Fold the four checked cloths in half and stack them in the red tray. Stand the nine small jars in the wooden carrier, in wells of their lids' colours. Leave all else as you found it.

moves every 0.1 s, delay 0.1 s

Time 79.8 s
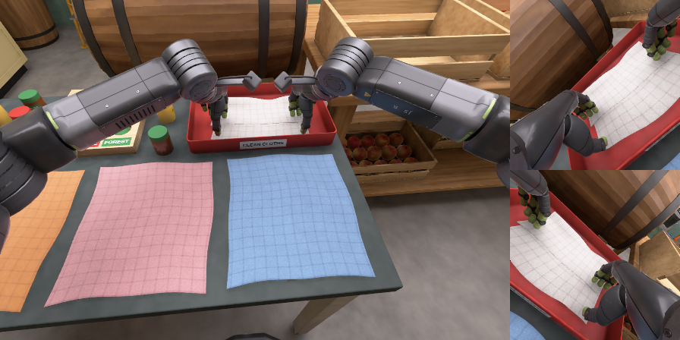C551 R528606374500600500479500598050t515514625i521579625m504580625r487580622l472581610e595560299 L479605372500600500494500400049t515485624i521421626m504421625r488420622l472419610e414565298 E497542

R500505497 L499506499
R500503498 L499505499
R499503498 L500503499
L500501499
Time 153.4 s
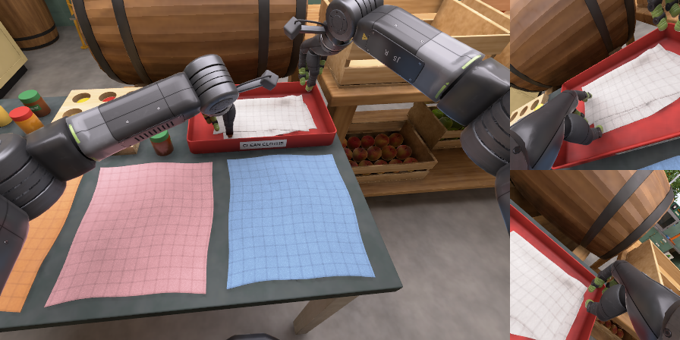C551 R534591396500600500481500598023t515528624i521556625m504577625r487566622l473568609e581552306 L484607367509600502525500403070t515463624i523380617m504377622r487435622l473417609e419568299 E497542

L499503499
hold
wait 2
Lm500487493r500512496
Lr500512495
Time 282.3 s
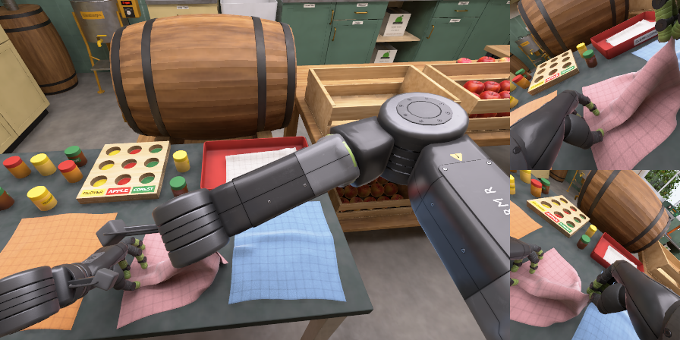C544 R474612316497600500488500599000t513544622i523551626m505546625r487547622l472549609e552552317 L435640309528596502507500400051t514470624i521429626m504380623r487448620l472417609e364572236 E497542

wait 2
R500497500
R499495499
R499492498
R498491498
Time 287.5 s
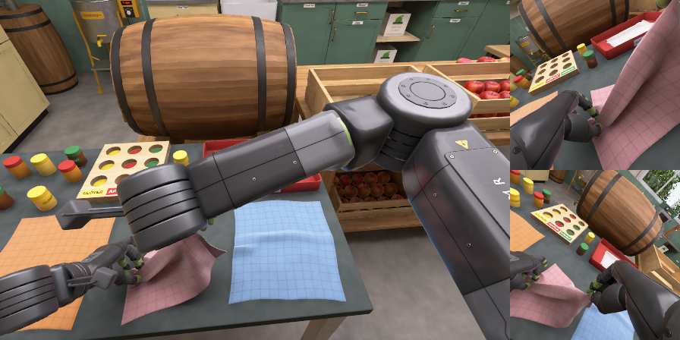C544 R470600314497600500489500599000t514544622i523551626m505546625r487547622l472549609e548545316 L435639309528596502507500400032t516459624i521445625m504380623r487448620l472417609e364572236 E497542

R506499500 L500484501
R506499500 L499482501500500502500
R507499501 L498478502500500502500i500509496
R508499502 L498477502500500502500
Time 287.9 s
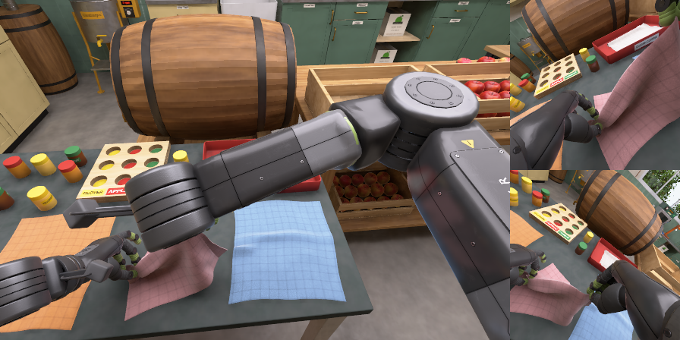C544 R471600315497600500489500599000t513544622i523551626m505546625r487547622l472549609e550545317 L435633310526597502507500400031t516459624i521445624m504380623r487448620l472417609e364569236 E497542

R508498502 L497475503500500502500
R508498502 L496475503499501503500
R508498503 L496476504499501503500i498509496
R508498503 L496476504500500503500
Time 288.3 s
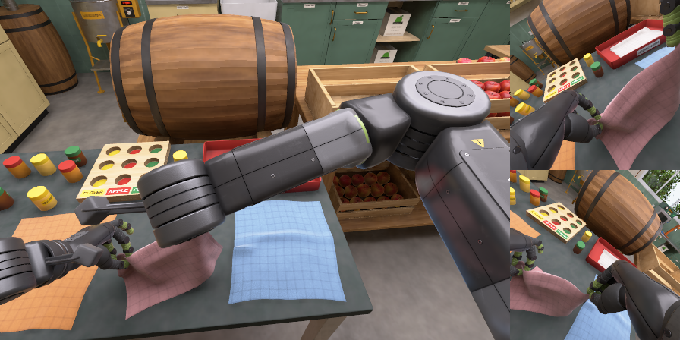C544 R475599316497600500489500599000t513544622i523551626m505546625r487547622l472549609e554545317 L432622311522597501507500400031t516459624i522445624m504380623r487448620l472417609e363565236 E497542

R508498503 L496476504500500503500
R508498503 L496476504500500504500
R508498504 L496476505500501504500
R507498505 L496476506500501503500
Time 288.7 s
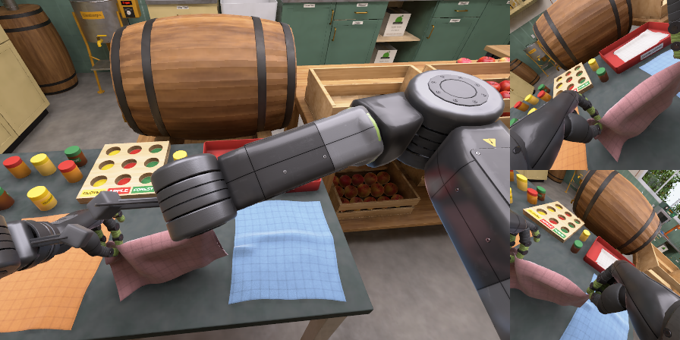C544 R477599317497600500489500599000t514544622i523551626m505546625r487547622l472549609e556545317 L430614313518598502507500400031t515459624i520445624m504380623r487448620l472417609e363563236 E497542

R506498506 L496476506500500503500
R506498506 L496476506500500503500
R505498505 L497478506499500503500
R504498505 L498481505499501503500
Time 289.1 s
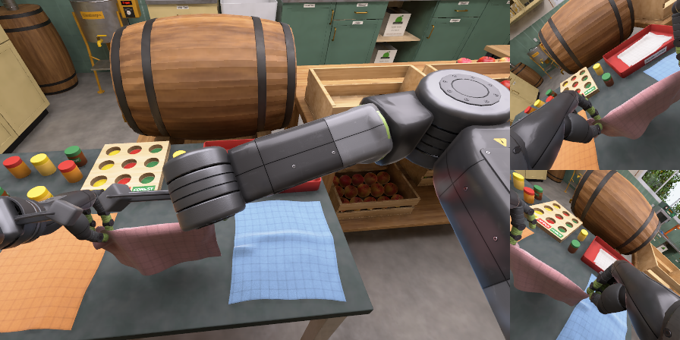C544 R479598319497600500489500599000t514544622i523551626m505546625r487547622l472549609e559545317 L428605315514599501506500400031t515459624i520445624m504380623r487448620l472417609e363563238 E497542

R503498504 L498484504
R503498504 L499487503500500502500
L499489503
R502498502 L500492502
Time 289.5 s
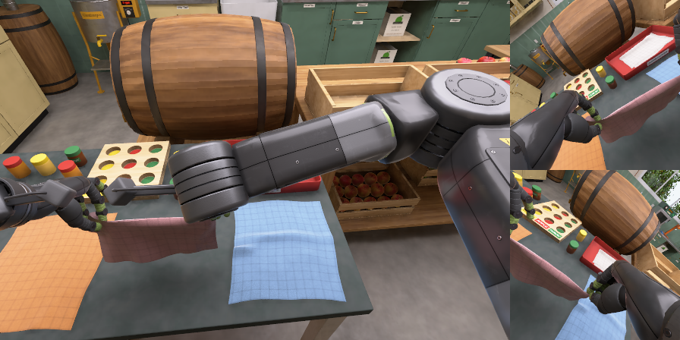C544 R480598321497600500489500599000t514544622i523551626m505546625r487547622l472549609e561544316 L427599317511599501506500400031t515459624i520445624m504380623r487448620l472417609e363564241 E497542

hold
R502499500
hold
hold
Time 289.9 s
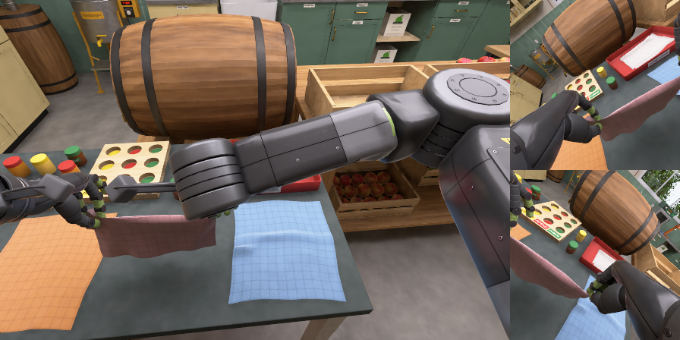C544 R480598321497600500489500599000t514544622i523551626m505546625r487547622l472549609e561544316 L427598317511599501506500400031t515459624i520445624m504380623r487448620l472417609e364564242 E497542

hold
hold
hold
hold
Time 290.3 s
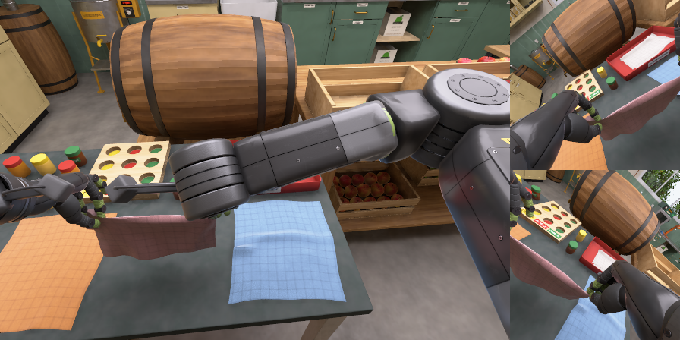C544 R480598321497600500489500599000t514544622i523551626m505546625r487547622l472549609e561544316 L427598317511599501506500400031t515459624i520445624m504380623r487448620l472417609e364564242 E497542

hold
hold
hold
hold
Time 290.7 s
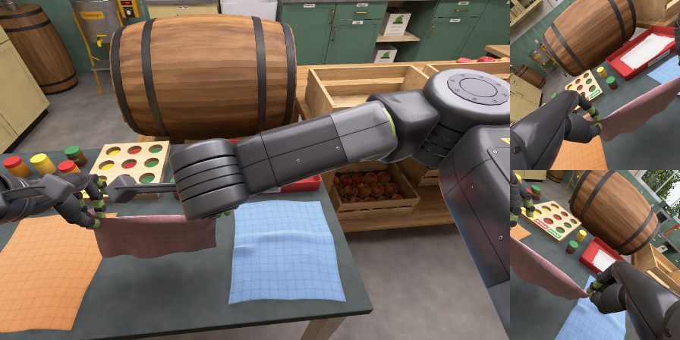C544 R480598321497600500489500599000t514544622i523551626m505546625r487547622l472549609e561544316 L427598317511599501506500400031t515459624i520445624m504380623r487448620l472417609e364564242 E497542

hold
hold
hold
hold
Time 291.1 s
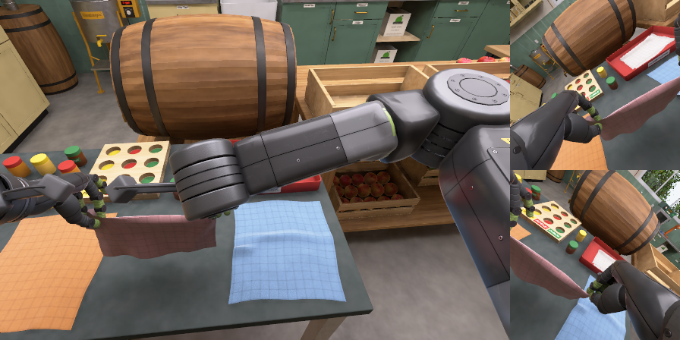C544 R480598321497600500489500599000t514544622i523551626m505546625r487547622l472549609e561544316 L427598317511599501506500400031t515459624i520445624m504380623r487448620l472417609e364564242 E497542

R505499501 L503498501
R508498502 L507498503
R513498504 L512497505
R516497506 L516497506
R521496509 L520496508
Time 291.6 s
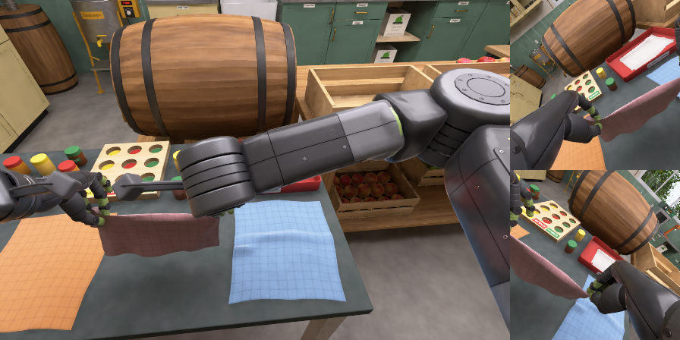C544 R482597322497600500489500599000t514544622i523551626m505546625r487547622l472549609e564544316 L429597318511599501506500400031t515459624i520445624m504380623r487448620l472417609e365567246 E497542

R524496510500499500500 L523496509e513513532
R528496512 L527495511e517513537
R531495513 L531494513e520513541
R533495514 L532494514
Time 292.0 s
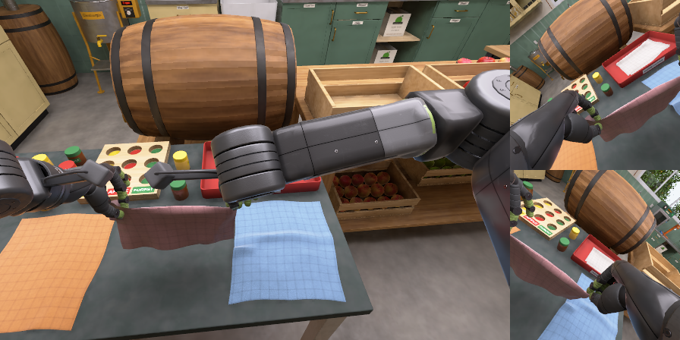C544 R491596326497600500488500599000t514544622i523551626m505546625r487547622l472549609e574544314 L438597322511599501506500400031t515459624i520445624m504380623r487448620l472417609e370573259 E497542

R533495516 L532495515
R532495516 L532495515
R532495517 L531495516
R531495517500499500500 L530495517500499500500
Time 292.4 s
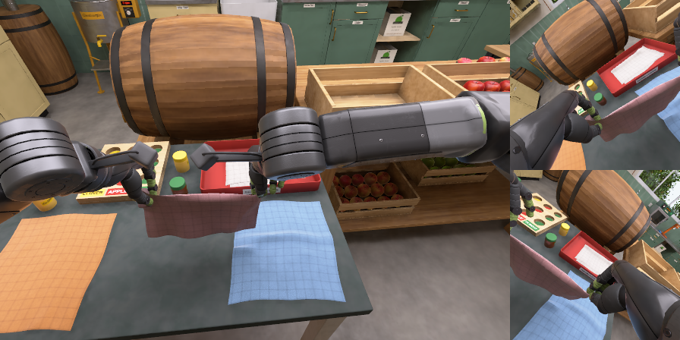C544 R503595333497600500488500599000t514544622i523551626m505546625r487547622l472549609e587544310 L451595328511599500506500400031t515459624i520445624m504380623r487448620l472417609e379578275 E497542

R530496518 L530496517
R530497519 L530496518
R530497520 L529497518
R528496521 L528496520501499500500
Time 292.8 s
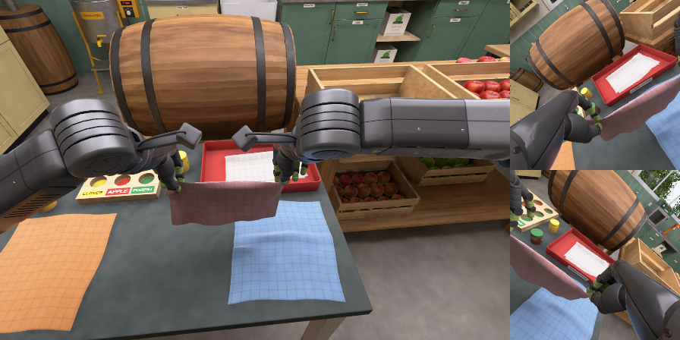C544 R515593340497600499487500599000t514544622i523551626m505546625r487547622l472549609e599545304 L462594336511599500507499400031t515459624i520446624m504380623r487448620l472417609e391579288 E497542

R527497521 L527497521
R526497523500499500500 L525497522
R524497524 L523497523
R521497526 L521497525
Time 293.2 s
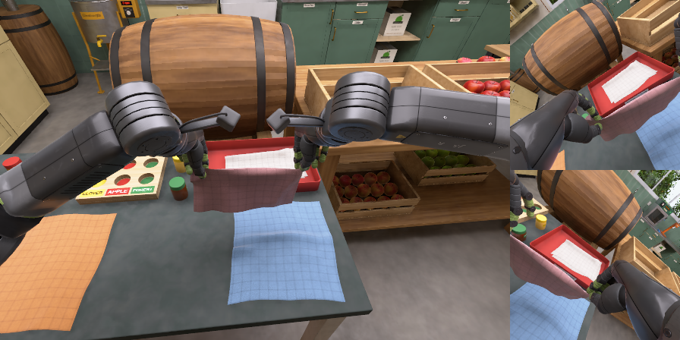C544 R526593349497600499487500599000t514544622i523551626m505546625r487547622l472549609e606547298 L474593345511599500508500400031t515459624i520446624m504380623r487448620l472417609e402578297 E497542

R519498528 L519498528
R516498530 L515499530
R512498531 L511498531e517491510
R508499530 L508499530501499500500
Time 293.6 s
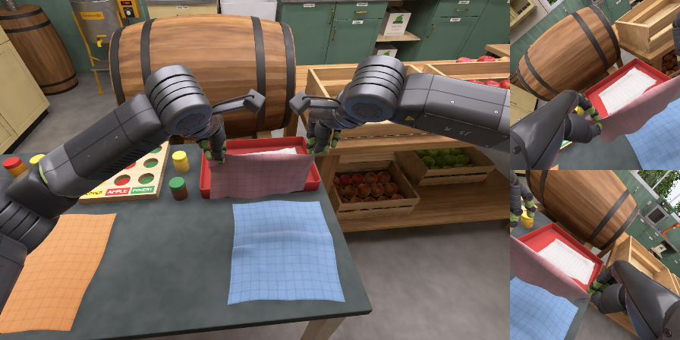C544 R534592361497600499486501599000t514544622i523551626m505546625r487547622l472549609e608548297 L482592356511599500508499400031t515459624i520446624m504380623r487448620l472417609e412577302 E497542

R505499527 L504499528
R503499524 L501499524
R500499521 L499499521
R500499517 L498499518
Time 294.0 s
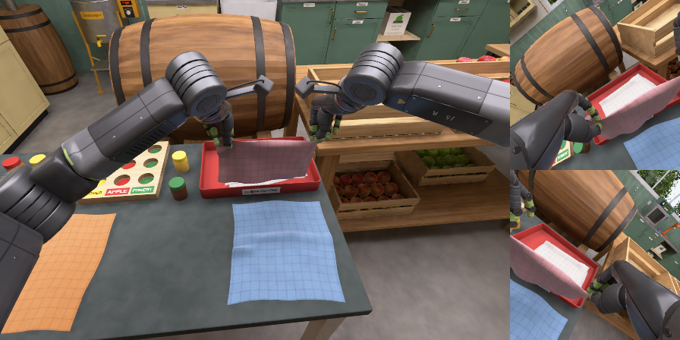C544 R537592372497600499486501599000t514544622i523551626m505546625r487547622l472549609e604548300 L484592367510599500509499400031t515459624i520446624m504380623r487448620l472417609e417574305 E497542

R499499513 L498499514
R499499510 L498499511
R499499507 L498499507
L499498503
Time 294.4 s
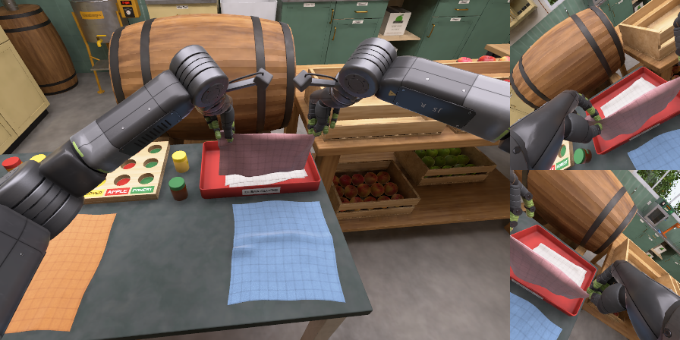C544 R537592379497600499486501599000t514544622i523551626m505546625r487547622l472549609e601549302 L484592373510599501509500400031t515459624i520446624m504380623r487448620l472417609e420572306 E497542

R500498500 L499498500
hold
hold
hold
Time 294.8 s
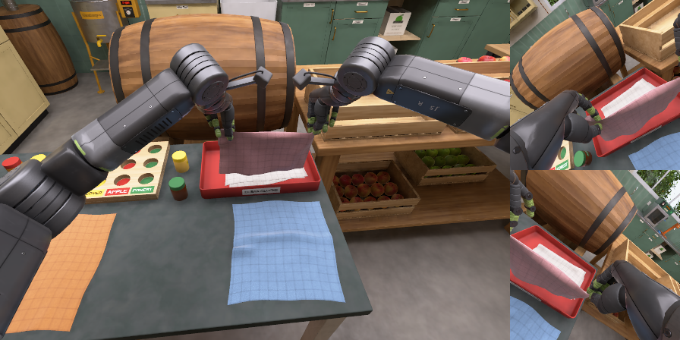C544 R537592380497600499486500599000t514544622i523551626m505546625r487547622l472549609e600549302 L484592375511599501509500400031t515459624i520446624m504380623r487448620l472417609e420572306 E497542

hold
hold
L499499499
hold
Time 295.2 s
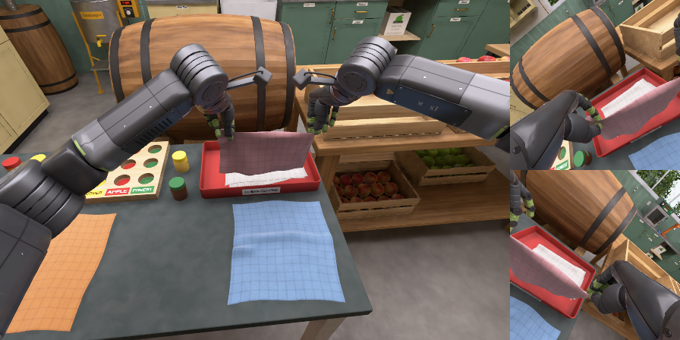C544 R537592380497600499486500599000t514544622i523551626m505546625r487547622l472549609e600549302 L484592375511599501509500400031t515459624i520446624m504380623r487448620l472417609e420572306 E497542

hold
hold
hold
Lm500510502l500508500
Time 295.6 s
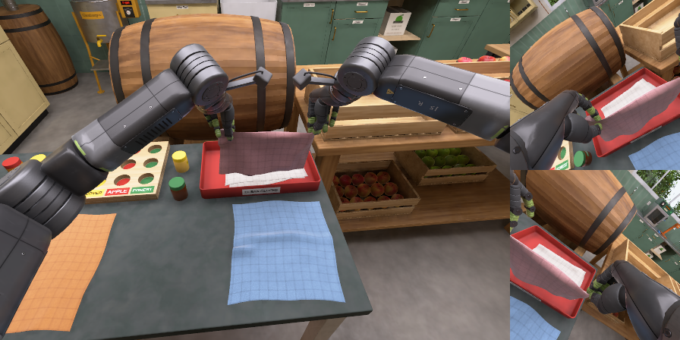C544 R537592380497600499486500599000t514544622i523551626m505546625r487547622l472549609e601549302 L484592375511599501509500400031t515459624i520446624m504380623r487448620l472417609e420572306 E497542

Lm500514504l499512501
Lm499514503l499512501
Lm499514502l500511500
Lm499514501l501510499
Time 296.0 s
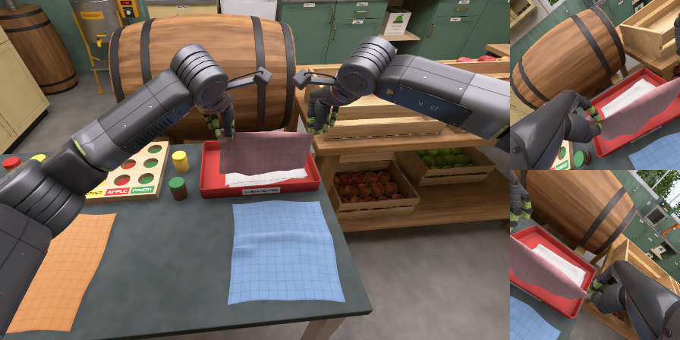C544 R537592380497600499486500599000t514544622i523551626m505546625r487547622l472549609e601549302 L484592375511599501509500400025t515459624i520446624m504393626r487448620l471428610e421572306 E497542

Lm500514501
Lm500514500
Lm500513499
Lm500512499
